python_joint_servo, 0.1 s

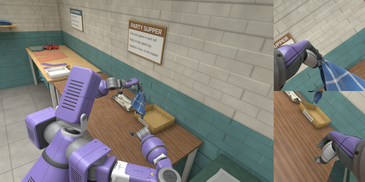R joints 117 70 -85 130 57 -69 59, 488 -212 102, 0 0 -100, 99 12 0, 38, tips 15 21 124, 21 73 125, 4 74 125, -12 74 121. L joints 120 28 -57 99 40 -61 44, 657 -3 386, 61 -28 -74, -67 32 -67, 0, tips 14 -41 124, 23 -53 126, 4 -52 126, -13 -47 121. Torso joints 342. Base. Camera -230 -598 937, 72 51 -46, 60 -79 7
right.servo_j([2.034, 1.213, -1.489, 2.262, 0.995, -1.210, 1.024])
right.gripper.move(0.038)
right.move_thumb(0.015, 0.021, 0.124)
right.move_index(0.021, 0.073, 0.125)
right.move_middle(0.004, 0.074, 0.125)
right.move_ring(-0.012, 0.074, 0.121)
left.servo_j([2.091, 0.497, -0.997, 1.728, 0.692, -1.064, 0.767])
left.gripper.move(0.000)
left.move_thumb(0.014, -0.041, 0.124)
left.move_index(0.023, -0.053, 0.126)
left.move_middle(0.004, -0.052, 0.126)
left.move_ring(-0.013, -0.047, 0.121)
torso.move(0.342)
base.move(0.000, 0.000, 0.000)

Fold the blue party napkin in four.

right.move_index(0.021, 0.074, 0.125)
left.move_thumb(0.018, -0.061, 0.115)
left.move_index(0.020, -0.038, 0.120)
left.move_middle(0.005, -0.044, 0.122)
